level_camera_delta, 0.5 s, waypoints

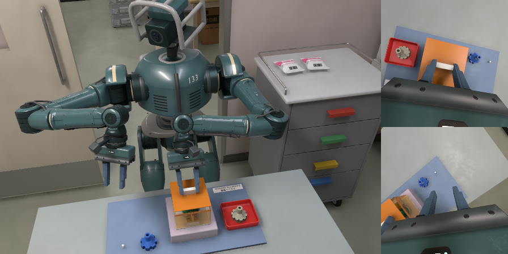R -257 735 709, -11 92 -39, -96 0 27, 40. L -30 773 711, 8 87 -49, -99 0 -17, 39. Base. Camera 927, -2 60 80, 100 3 0

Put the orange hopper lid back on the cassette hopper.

R499500500500500500500 L500508500500500500491 B500500500
